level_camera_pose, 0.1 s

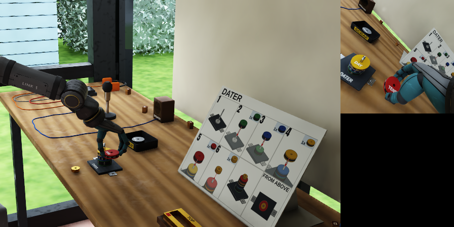R -150 566 1276, 0 100 0, 93 0 38, 36, tips 13 14 104, 20 63 105, 6 63 105. Base. Camera 1459, 1 33 94, 100 -4 0
R463642569500600500593500538036t500500500i500500500m500500500 B500500500

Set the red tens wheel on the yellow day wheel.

R459634580500600500593500538022t501514498i499493499m500493498
